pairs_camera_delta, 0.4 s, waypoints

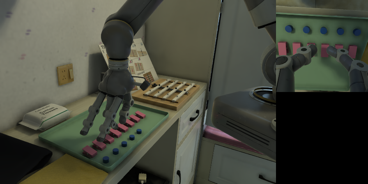R -63 93 700, -3 94 34, -51 28 -81, 19, tips 0 -22 176, 30 124 157, 0 20 178, -30 124 157. Base. Camera 418, 2 -94 -34

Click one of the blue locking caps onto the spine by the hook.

position x=-29 y=+44 z=-87 rotation rx=-0.3 ry=-0.2 rz=+0.1 grip=+1 thumb thumb_x=+0 thumb_y=+0 thumb_z=+0 index index_x=+0 index_y=+0 index_z=+0 middle middle_x=+0 middle_y=+0 middle_z=+0 ring ring_x=+0 ring_y=+0 ring_z=+0 | base forward=+0 left=+0 turn_left=+0.0
